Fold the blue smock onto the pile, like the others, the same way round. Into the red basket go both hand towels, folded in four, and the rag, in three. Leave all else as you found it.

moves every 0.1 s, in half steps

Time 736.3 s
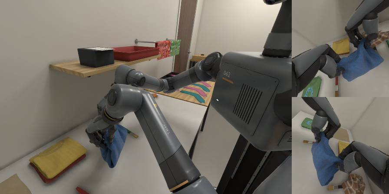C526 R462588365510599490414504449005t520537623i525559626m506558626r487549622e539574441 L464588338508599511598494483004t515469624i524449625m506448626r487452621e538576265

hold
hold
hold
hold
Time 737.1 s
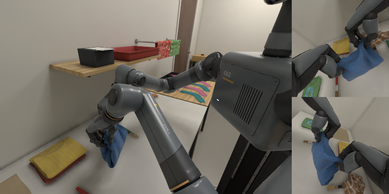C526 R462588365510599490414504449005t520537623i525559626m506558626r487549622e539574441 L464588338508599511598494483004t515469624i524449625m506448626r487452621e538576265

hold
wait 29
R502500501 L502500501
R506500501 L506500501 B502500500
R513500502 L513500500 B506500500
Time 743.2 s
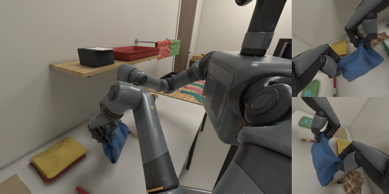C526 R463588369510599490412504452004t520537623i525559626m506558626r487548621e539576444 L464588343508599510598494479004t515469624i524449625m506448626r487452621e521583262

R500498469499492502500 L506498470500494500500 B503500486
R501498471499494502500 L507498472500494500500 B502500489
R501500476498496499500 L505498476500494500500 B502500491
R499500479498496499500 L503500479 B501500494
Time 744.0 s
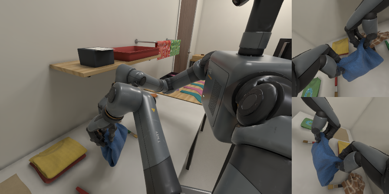C526 R462588366510599490413504450004t520537623i525559626m506558626r487548621e537576442 L464588339508599511598494482004t515469624i524449625m506448626r487452621e522583258

hold
hold
hold
hold
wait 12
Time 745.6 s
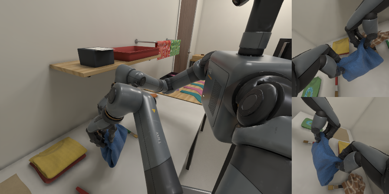C526 R462588365510599490414504449004t520537623i525559626m506558626r487548621e537576442 L464588339508599511598494483004t515469624i524449625m506448626r487452621e523583258

R496500494500502500500 L495500493500502500500
R493500488500506500500 L487500487500506500500
R490498479499510502500 L479500479500510500500
R486498475501514503500 L473498473502512501500
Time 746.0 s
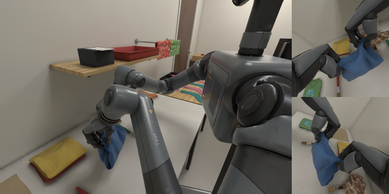C526 R460588363509599489412503453004t520537623i525559626m506558626r487548621e535576440 L462588336508599510597494478004t515469624i524449625m506448626r487452621e523582256

R484500474501514503500 L471498472501514503500
R484500474499514502500 L470500474501514503500t505472490i499517493m500510495
R484498474499514502500 L468500475500514500500t505468487i498519491m500511494
R483498476501516503500 L467498477500514500500t506464485i498522490m500513494
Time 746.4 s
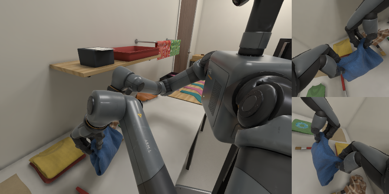C526 R457588357507599489407502463004t519537623i525559626m506558626r487548621e532576435 L455588330508599510595495468004t515469624i524450625m506448626r487452621e524580253

R480500477500516504500 L467498477501514503500t506465486i498521490m500512494
R480500477500514504500 L467498477501514503500t505472490i499516493m500510495
R480496477501514503500m500490496 L468498480501514503500t504475492i499513494m500509495
R479498479501514503500 L467498481501512503500
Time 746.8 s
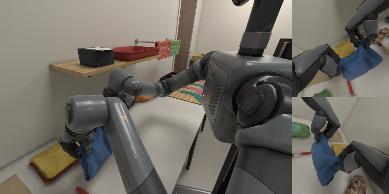C526 R452588352504599489403501474005t519537623i525559626m506558626r487548621e528575429 L448588326508599509591497458004t515469624i524450625m506448626r487452621e523578252

R477498480501514503500 L464500482501514503500
R476498481501514503500 L463498484501514503500
R475498483501514503500 L464498487501514503500
R474498485500516504500 L463498489501514503500
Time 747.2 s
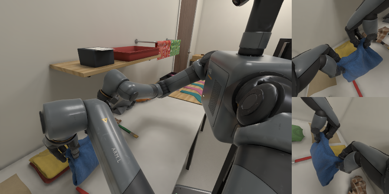C526 R447588348501599489401499484005t519537623i525559626m506558626r487548621e525574423 L440588322507599509586498449004t516469624i524449625m506448626r487452621e521575252

R473500491500514504500 L461498492503514504500
R472500493502512505500 L462498497502512505500
R470500497502512505500 L462500499502510505500
R470500498502512505500 L461500503502510505500
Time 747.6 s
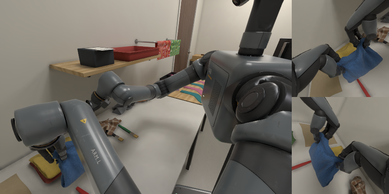C526 R440588346497599490400496494005t518537623i525559626m506558627r487548621e522572419 L431588321505599510581501441004t516469624i524448625m506448626r487452621e517573254

R470498501502512505500 L460500505502512505500
R471498504502512505500 L462500508502512505500
R473500509502510505500e487478503 L463500511502510505500
R474502512502508505500e485472513 L464500514503508504500
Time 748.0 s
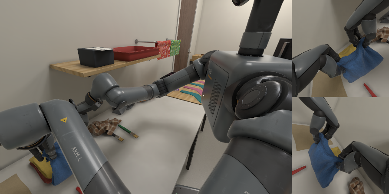C526 R434588347493599492400493502005t518537623i525559626m506558627r487548621e520569417 L423588323502599510576505435004t516469624i524448625m506448626r487452621e511572258

R472502515502508505500e488478507 L465500516503508504500
R472502515503506504500 L466502519502506505500
R473502514503506504500 L464504518504506506500
R476504513502506505500 L467504517504506506500
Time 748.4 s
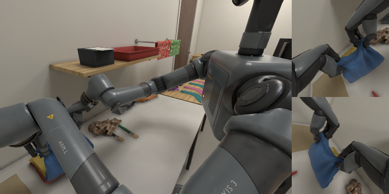C526 R428588350489599494401490507005t518537623i525559626m506558627r487548621e518565417 L415589327500599512572509431004t516469624i524448625m506448626r487452621e506570263

R481504511 L475504514
R487502509501502503500 L483502512501502503500
R493500505 L490500506
hold
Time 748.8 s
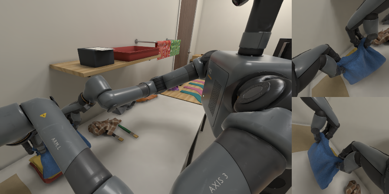C526 R424589352487599495401488510005t518537623i525559626m506558627r487548621e518565416 L410589329498599513570511430004t516469624i524448625m506448626r487452621e504569266

hold
hold
hold
hold
L502498501500502500500
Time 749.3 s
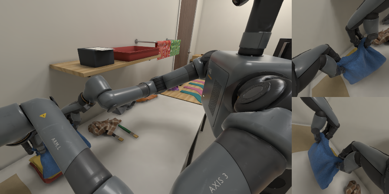C526 R424589352487599495401488510005t518537623i525559626m506558627r487548621e517565416 L410589329498599513570511430004t516469624i524448625m506448626r487452621e504569266

hold
hold
hold
L500500500
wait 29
R498502504501502503500 L497500501501500503500
